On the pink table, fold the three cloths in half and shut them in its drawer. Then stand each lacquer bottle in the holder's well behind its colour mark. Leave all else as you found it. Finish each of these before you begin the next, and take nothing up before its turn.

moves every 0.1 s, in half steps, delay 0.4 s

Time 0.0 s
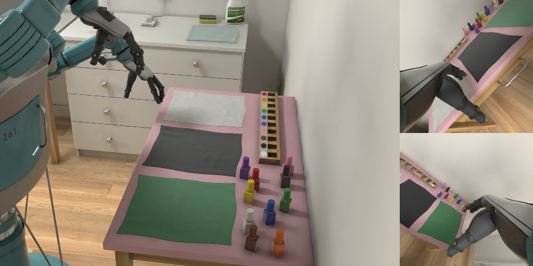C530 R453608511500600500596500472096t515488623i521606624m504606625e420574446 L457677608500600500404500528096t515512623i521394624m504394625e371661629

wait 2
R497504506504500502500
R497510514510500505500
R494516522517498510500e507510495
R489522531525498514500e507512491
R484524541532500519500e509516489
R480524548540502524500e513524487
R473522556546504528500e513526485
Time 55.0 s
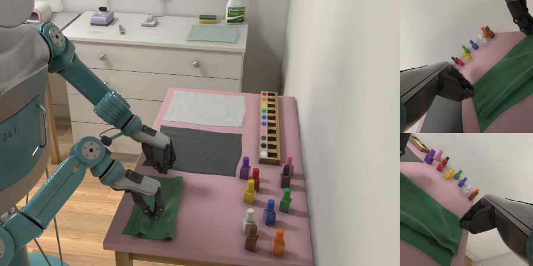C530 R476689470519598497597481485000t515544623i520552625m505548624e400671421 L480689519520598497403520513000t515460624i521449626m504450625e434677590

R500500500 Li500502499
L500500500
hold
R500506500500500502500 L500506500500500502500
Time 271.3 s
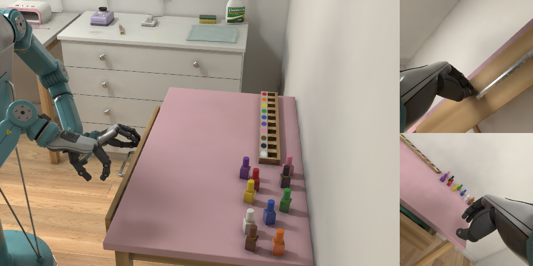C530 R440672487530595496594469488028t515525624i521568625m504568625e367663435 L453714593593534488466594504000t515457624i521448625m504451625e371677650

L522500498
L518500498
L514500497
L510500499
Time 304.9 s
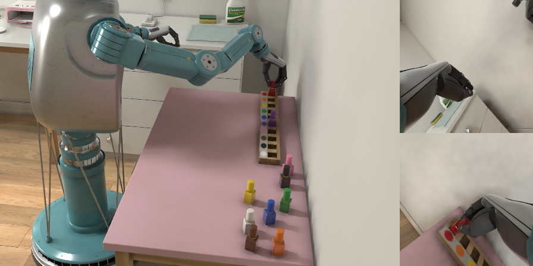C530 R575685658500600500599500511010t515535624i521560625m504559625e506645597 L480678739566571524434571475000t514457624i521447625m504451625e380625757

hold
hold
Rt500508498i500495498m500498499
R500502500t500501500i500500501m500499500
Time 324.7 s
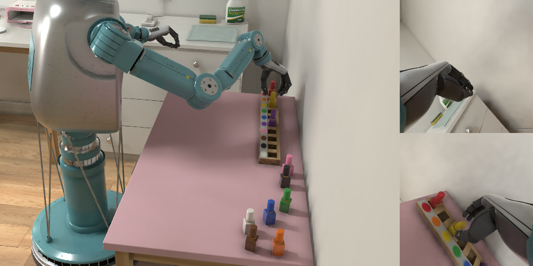C530 R572681634500600500599500516039t515520624i522574625m504574625e507654573 L480678739566571524434571475000t514457624i521447625m504451625e380625757

R487486443
R487494445
R487500445500502502500
R487500443
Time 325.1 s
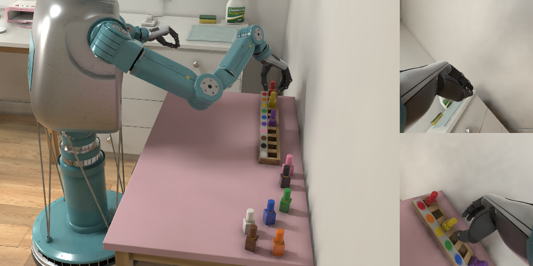C530 R570675628500600500599500516039t515520624i522574625m504574625e507653569 L480678739567571524434571475000t514457624i521447625m504451625e380625757

R487500441500502500500
R487500439
R486500436
R484500434
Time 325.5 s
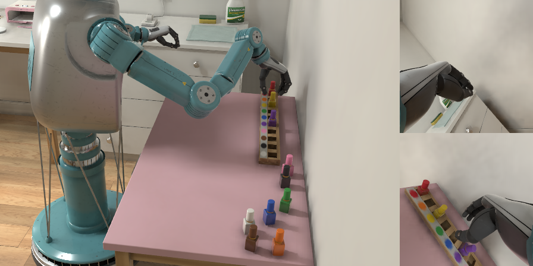C530 R568673616500600500599500515039t515520624i522574625m504574625e505655559 L480678739567571524434571475000t514457624i521447625m504451625e380625757

R484500430500502502500e475492438
R484500430e472488437
R484500428500502500500
R483502426
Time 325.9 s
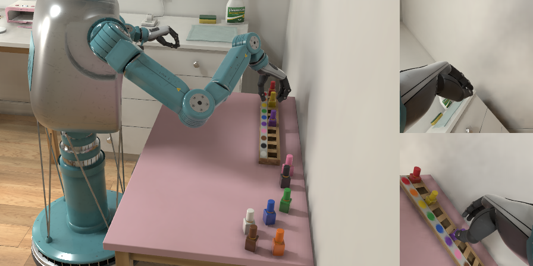C530 R565673603500600500599499514039t515520624i522574625m504574625e501656547 L480678739567571524434571475000t514457624i521447625m504451625e380625757

R483502424
R483500422500502502500
R483500422
R483500422500502500500
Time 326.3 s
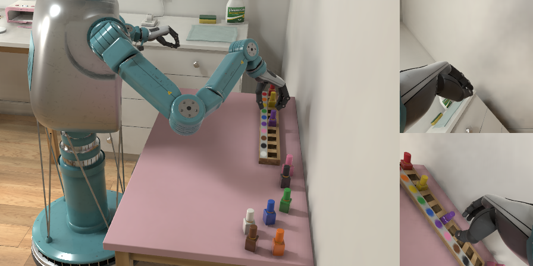C530 R561673587500600500599499513039t515520624i522574625m504574625e495654534 L480678739567571524434571475000t514457624i521447625m504451625e380625757

R483500420
R481500418500502500500
R481500420
R483500424e450452457
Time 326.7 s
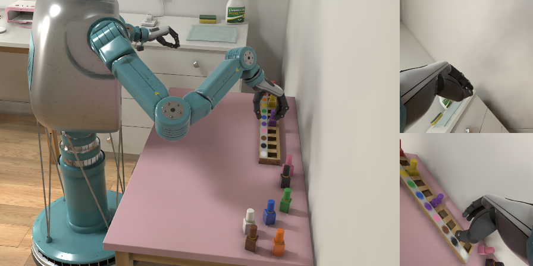C530 R557673571500600501599500512039t515520624i522574625m504574625e486649520 L480678739567571524434571475000t514457624i521447625m504451625e380625757

R483500424e452494476
R483502422498502502500
R481500418
R481500418
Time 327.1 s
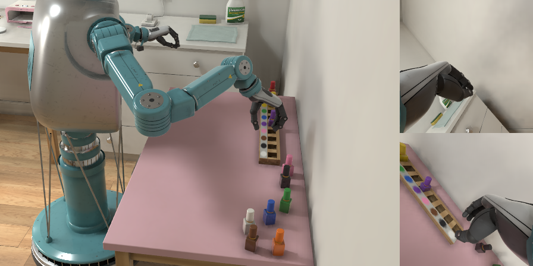C530 R554673554501600501599499511039t515520624i522574625m504574625e474638507 L480678738567571524434571475000t514457624i521447625m504451625e380625757

R481500418500502500500
R481500420
R483502422498504502500
R483502424
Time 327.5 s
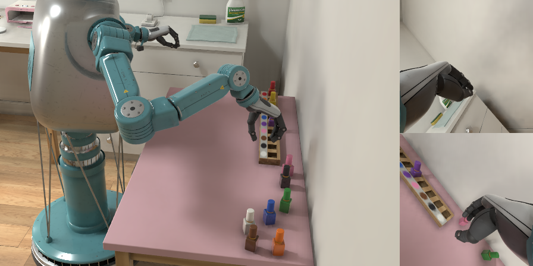C530 R550673537500600500599500511039t515520624i522574625m504574625e464642503 L480678739567571524434571475000t514457624i521447625m504451625e380625757

R485500424
R485500426500502500500
R484500428
R484500430
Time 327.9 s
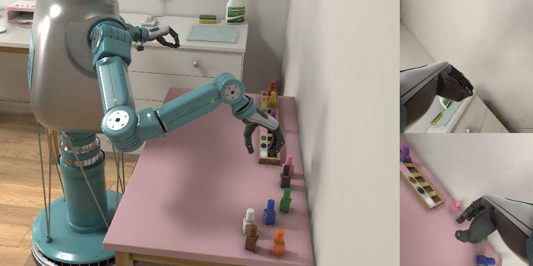C530 R546673520500600500600500509039t515520624i522574625m504574625e456649504 L480678739567571524434571475000t514457624i521447625m504451625e380625757

R484500432
R486500434498502500500
R485500438
R485500440
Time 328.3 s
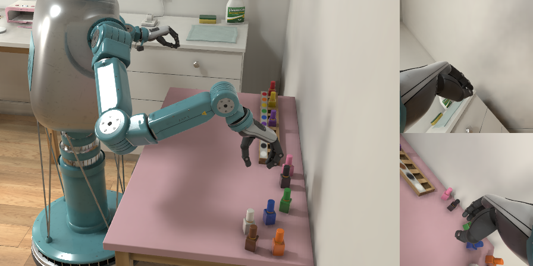C530 R543673505500600501600500508039t515520624i522574625m504574625e453651504 L480678739567571524434571475000t514457624i521447625m504451625e380625757

R487500441
R489500443500502500500
R489504445
R487512443
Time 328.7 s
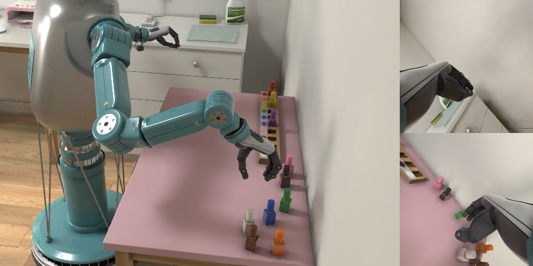C530 R540673493500600500600500507039t515520624i522574625m504574625e452651504 L480678739567571524434571475000t514457624i521447625m504451625e380625757

R487520447498502502500
R490526457
R495530471e498496500
R497534488
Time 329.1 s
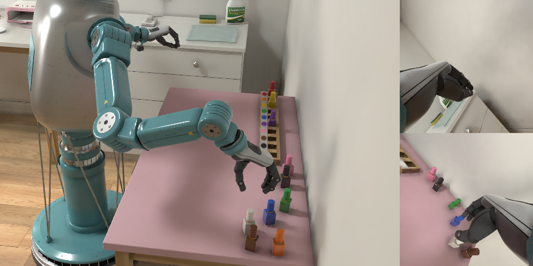C530 R537674480500600501600500507039t515520624i522574625m504574625e452649503 L480678739566571524434571475000t514457624i521447625m504451625e380625757

R498536498
R500540500
R500536500
hold
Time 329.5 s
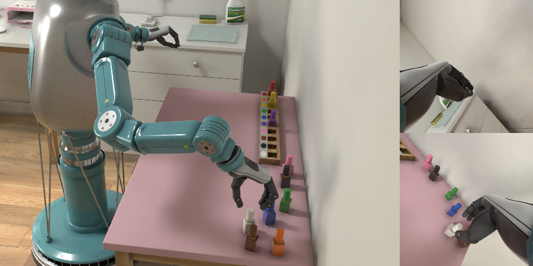C530 R535680471500600500600500506039t515520624i522574625m504574625e453648503 L480678739567571524434571475000t514457624i521447625m504451625e380625757

hold
hold
hold
R502502500t500504500i499495500m500496500
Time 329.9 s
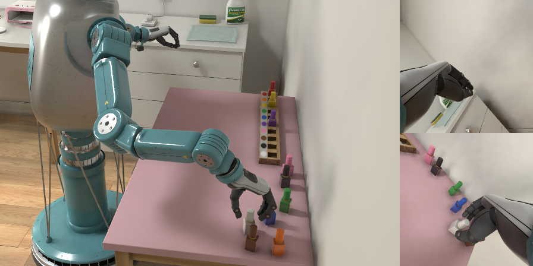C530 R535687471499600500600501506039t515520624i522574625m504574625e452651504 L480678738566571524434571475000t514457624i521447625m504451625e380625757

R504502498
R504500498t500504500i500495500m500496500
Rt500503500i500495500m500496500
Rt500503500i500495500m500496500
Rt500503500i500495500m500496500
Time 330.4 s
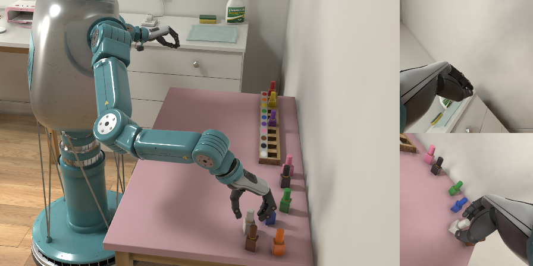C530 R535687471500600500600500506037t515521624i521573625m504573625e452651504 L480678739566571524434571475000t514457624i521447625m504451625e380625757

Rt500503500i500495500m500496500
Rt500503500i500495500m500496500
Rt500503500i500494500m500496500
Rt499504500i500494500m500496500
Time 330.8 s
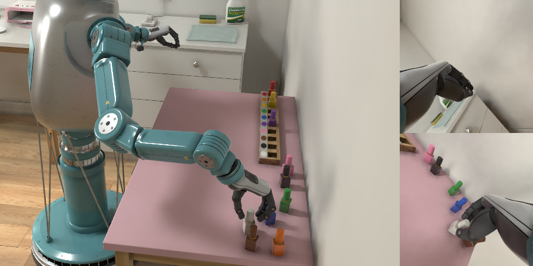C530 R535687470500600500600500506026t516526624i521566625m504568625e453650504 L480678739566571524434571475000t514457624i521447625m504451625e380625757

Rt499504500i500494499m500496500
Rt500499500i500500499m500496500
R500500500m500496500
Rm500496501
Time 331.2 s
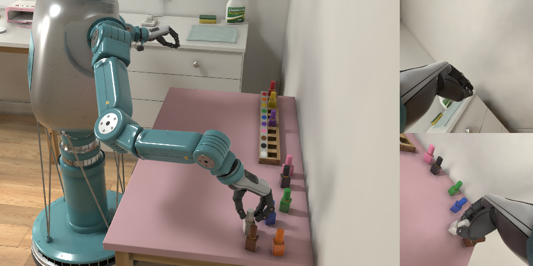C530 R535687470500600500600500506018t516529624i521560626m504563625e453650504 L480678739566571524434571475000t514457624i521447625m504451625e380625757

Rm500496500
R500498500i500501500m500495500
R500484500t500504499i500499500m500499499
R500468502t500510498i500496499m500498499
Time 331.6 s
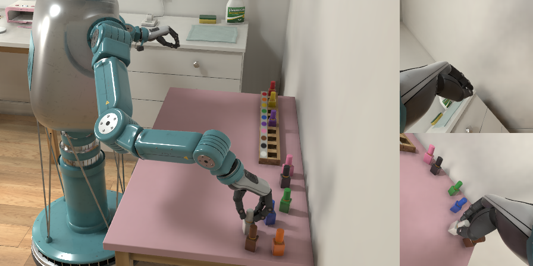C530 R535687470500600500600500506015t515528624i521559625m504558625e453650504 L480678739566571524434571475000t514457624i521447625m504451625e380625757

R501462510t500509498
R502464520500502500500m500497498
R505468539t500508498i499495498m500496498
R507472553500504500500t501510498i499494498
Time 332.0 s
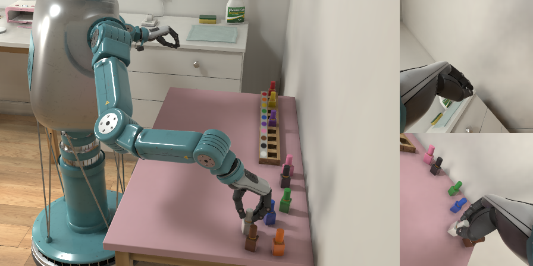C530 R535687470500600500600500506014t515528624i521559625m504554626e453650504 L480678738566571524434571475000t514457624i521447625m504451625e380625757

R507480561t501511497
R504488563502504500500t501512497i500493498m501496498
R504494565502506500500t501514496i500491497m501495498
R504494569
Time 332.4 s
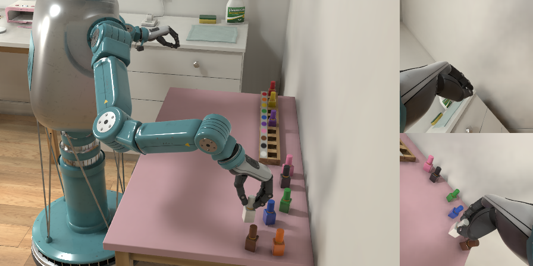C530 R536678475500600500600500505011t515531624i521558625m504555625e452649503 L480678738566571524434571475000t514457624i521447625m504451625e380625757

R504494573500504500500
R503496577500506500500m500494497e492506501
R505498579502506500500
R507498579502506500500
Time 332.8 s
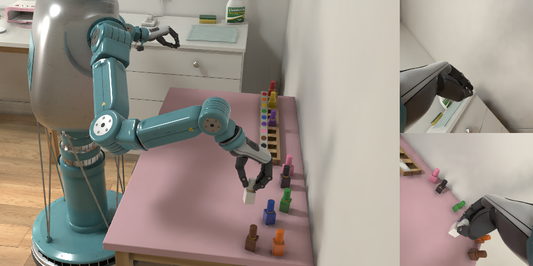C530 R537675488500600500600500501010t516531624i522558625m504555625e449652504 L480678738566571524434571475000t514457624i521447625m504451625e380625757

R509496577502506498500
R511498579500506500500
R511500579500506500500
R513500579
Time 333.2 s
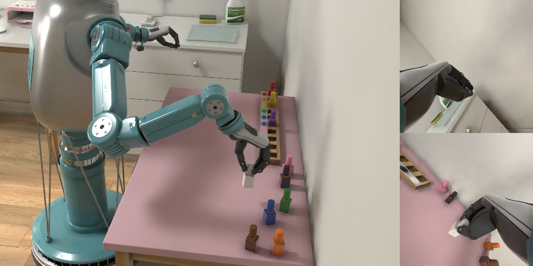C530 R538675504499600499600500497010t516531624i522558625m504554625e448654505 L480678738566571524434571475000t514457624i521447625m504451625e380625757

R513502577502504500500
R513502575502506500500
R514502572500506500500
R516500566500504500500
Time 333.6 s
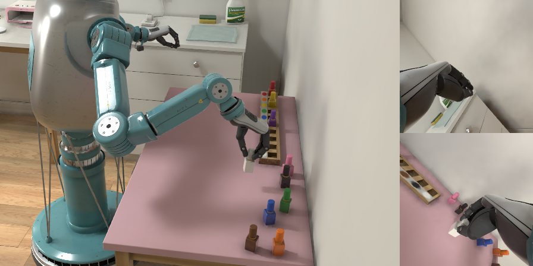C530 R540674521500600499600500492010t516531624i522558625m504554625e451653505 L480678739566571524434571475000t514457624i521447625m504451625e380625757

R525502558
R534502551502502498500
R545504540
R554506527
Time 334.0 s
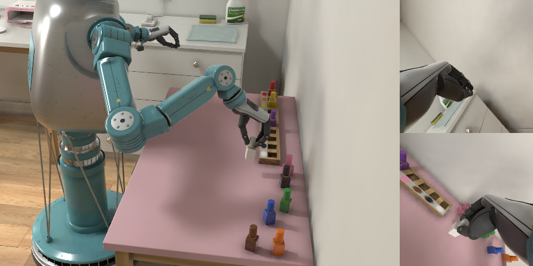C530 R543675537500600499599500489010t516531624i522558625m504554625e459649505 L480678739566571524434571475000t514457624i521447625m504451625e380625757

R555510515500500500500
R549514510
R534520505
R518524502
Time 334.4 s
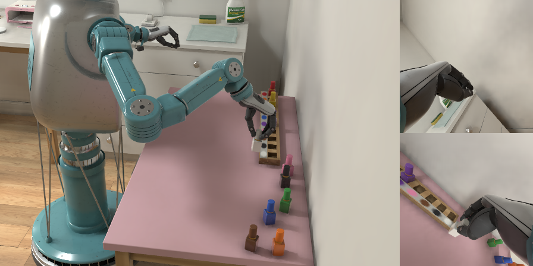C530 R550675548500600500599500487010t516531624i522558625m504554625e470641505 L480678739566571524434571475000t514457624i521447625m504451625e380625757

R508518501
R502506500
Rm501496498
hold
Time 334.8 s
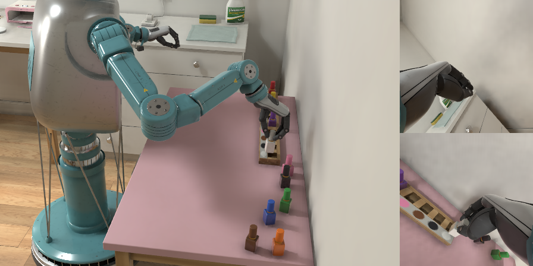C530 R560678551499600500599500487010t516531624i522558625m504554625e478644511 L480678739566571524434571475000t514457624i521447625m504451625e380625757

hold
R500500500502502498500
R500500498504504496500
R500500498505504494500
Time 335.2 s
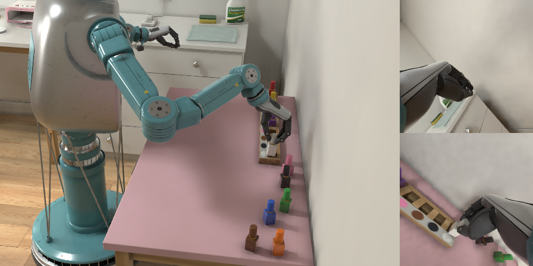C530 R561680551500600500599500487010t516531624i522558625m504554625e478646512 L480678739566571524434571475000t514457624i521447625m504451625e380625757

R500500498507504493500
R500502498507504493500
R500502498507504493500
R500500498505504492500
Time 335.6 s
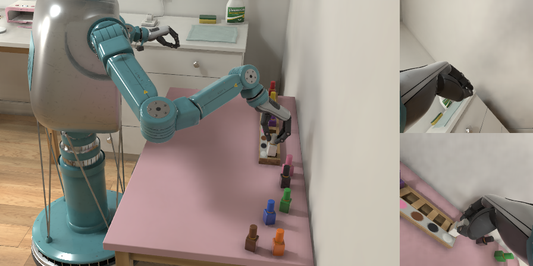C530 R561681550502600502599499485010t516531624i522558625m505555625e477646511 L480678739566571524434571475000t514457624i521447625m504451625e380625757

R500500498505504494500e491494493
hold
hold
hold
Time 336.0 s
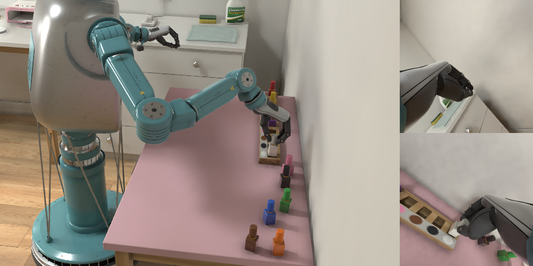C530 R561681550507600506598494482010t516531624i522558625m505555625e475646510 L480678739566571524434571475000t514457624i521447625m504451625e380625757

hold
hold
R500500498i498491496m500496498
R500502498
R500504500
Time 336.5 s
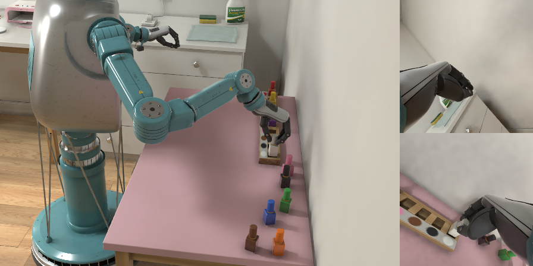C530 R561681550509599508598493480010t516531624i522558625m505555625e473645509 L480678739566571524434571475000t514457624i521447625m504451625e380625757

R500504500
R500506500
R500508500
R500510500
R500510500
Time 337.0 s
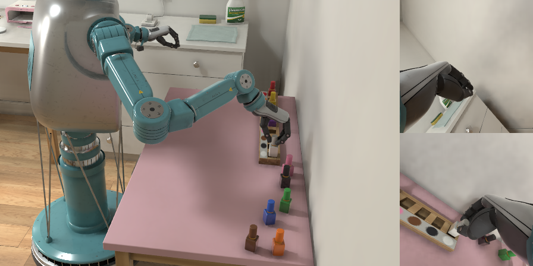C530 R561681550509599508598493481010t516531624i521558625m504555625e473645509 L480678738566571524434571475000t514457624i521447625m504451625e380625757

R498510500
R498510500
R500508500
hold
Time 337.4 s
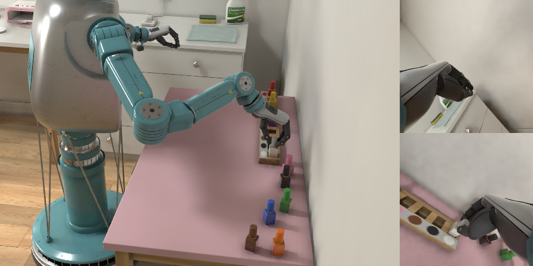C530 R561683550509599508598492481010t516531624i520558625m504555625e473646509 L480678739566571524434571475000t514457624i521447625m504451625e380625757

R500504500
hold
hold
Rt500511497i500493498m500497499
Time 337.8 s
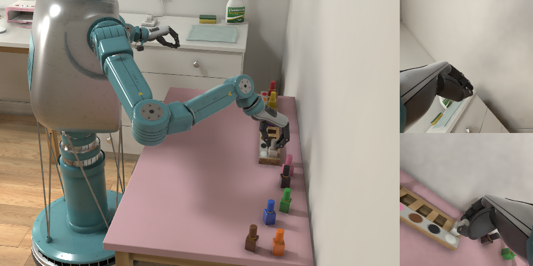C530 R561685550509599508598492480010t516531624i520558625m504554625e472647509 L480678739566571524434571475000t514457624i521447625m504451625e380625757

Rt500504499i500498499m500499499
Rt500499500i500501500m500501500
Rt500498500m500501500
R500504500t500498500i500501500m500502500
Rt500498500i500502500m500503500
Rt500495500i500506500m500508500
Rt500490500i500513500m500515500
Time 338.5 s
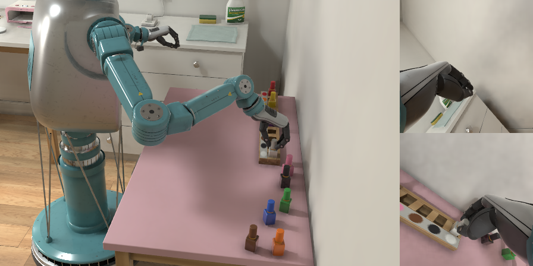C530 R561685550509599508598492481012t516531624i521559625m504555625e472647509 L480678739566571524434571475000t514457624i521447625m504451625e380625757

Rm500514500
Rt500496500
Rm500504500
hold
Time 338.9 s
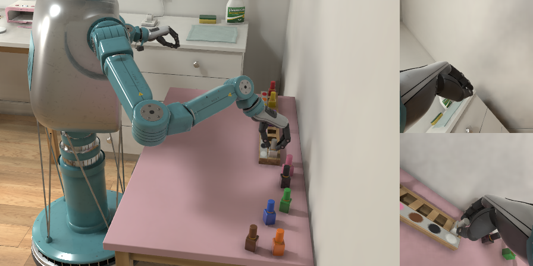C530 R561686550509599508598493480018t516528624i521562625m504559625e472647509 L480678738566571524434571475000t514457624i521447625m504451625e380625757

hold
hold
hold
hold
